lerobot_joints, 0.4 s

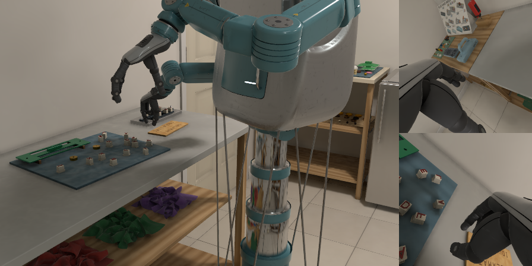R joints -36 12 19 128 -15 -80 71, 189 -461 929, 1 -2 -100, 23 -97 2, 15, tips 15 26 124, 16 68 125, 6 43 74. L joints 75 24 -74 111 41 -98 77, 469 56 1169, 0 0 -100, -100 0 0, 96, tips 15 12 123, 21 -106 124, 4 -106 125. Torso joints 478. Base. Camera 915 1009 1406, -51 -80 -31, -84 54 0
{"right_j1.pos": -35.9, "right_j2.pos": 12.0, "right_j3.pos": 19.5, "right_j4.pos": 128.0, "right_j5.pos": -14.9, "right_j6.pos": -80.3, "right_j7.pos": 71.2, "right_grip.pos": 16, "right_thumb_x.pos": 15.2, "right_thumb_y.pos": 26.0, "right_thumb_z.pos": 123.9, "right_index_x.pos": 15.6, "right_index_y.pos": 68.3, "right_index_z.pos": 125.4, "right_middle_x.pos": 6.0, "right_middle_y.pos": 43.5, "right_middle_z.pos": 73.8, "left_j1.pos": 74.8, "left_j2.pos": 23.9, "left_j3.pos": -73.6, "left_j4.pos": 111.4, "left_j5.pos": 41.5, "left_j6.pos": -97.6, "left_j7.pos": 76.6, "left_grip.pos": 100, "left_thumb_x.pos": 15.2, "left_thumb_y.pos": 12.0, "left_thumb_z.pos": 123.1, "left_index_x.pos": 21.2, "left_index_y.pos": -105.7, "left_index_z.pos": 124.2, "left_middle_x.pos": 4.1, "left_middle_y.pos": -106.2, "left_middle_z.pos": 125.3, "t1.pos": 477.7, "forward.pos": 0.0, "left.pos": 0.0, "turn_left.pos": 0.0}

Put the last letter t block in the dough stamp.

{"right_j1.pos": -17.2, "right_j2.pos": 9.4, "right_j3.pos": -2.4, "right_j4.pos": 121.0, "right_j5.pos": -30.0, "right_j6.pos": -103.1, "right_j7.pos": 88.4, "right_grip.pos": 15, "right_thumb_x.pos": 15.4, "right_thumb_y.pos": 25.7, "right_thumb_z.pos": 123.9, "right_index_x.pos": 15.5, "right_index_y.pos": 67.3, "right_index_z.pos": 125.3, "right_middle_x.pos": 5.9, "right_middle_y.pos": 43.3, "right_middle_z.pos": 73.6, "left_j1.pos": 74.7, "left_j2.pos": 24.0, "left_j3.pos": -73.6, "left_j4.pos": 111.4, "left_j5.pos": 41.4, "left_j6.pos": -97.5, "left_j7.pos": 76.6, "left_grip.pos": 100, "left_thumb_x.pos": 15.2, "left_thumb_y.pos": 12.0, "left_thumb_z.pos": 123.1, "left_index_x.pos": 21.2, "left_index_y.pos": -105.7, "left_index_z.pos": 124.2, "left_middle_x.pos": 4.1, "left_middle_y.pos": -106.2, "left_middle_z.pos": 125.3, "t1.pos": 478.2, "forward.pos": 0.0, "left.pos": 0.1, "turn_left.pos": 0.0}
